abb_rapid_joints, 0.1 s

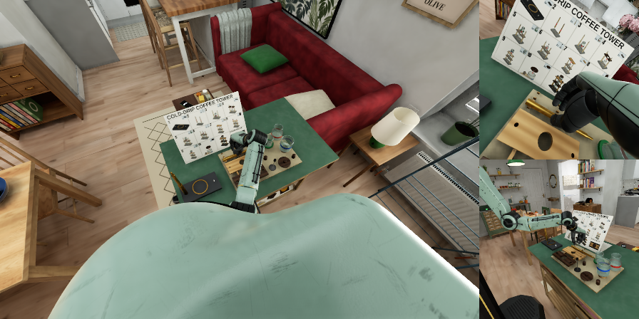R joints 49 19 76 28 -69 -41, 542 -364 93, 1 11 -99, 98 -18 0, 19, tips 19 37 149, 31 75 150, 8 75 150, -13 48 80. Torso joints 839. Camera 84 -41 953, 40 -30 -86, -60 -80 0
MoveAbsJ [49.0,18.8,75.7,28.0,-69.4,-40.6], vmax, fine, tool0;
g_MoveTo 18.5;
Set_thumb [19.1,37.2,148.6];
Set_index [31.2,74.8,150.2];
Set_middle [8.1,74.8,150.2];
Set_ring [-13.3,48.3,79.8];
Set_torso [839.1];

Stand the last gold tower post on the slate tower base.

MoveAbsJ [50.3,22.3,69.0,26.7,-65.0,-44.8], vmax, fine, tool0;
g_MoveTo 18.3;
Set_thumb [19.0,37.5,148.7];
Set_index [31.2,74.9,150.3];
Set_ring [-13.3,48.4,80.3];
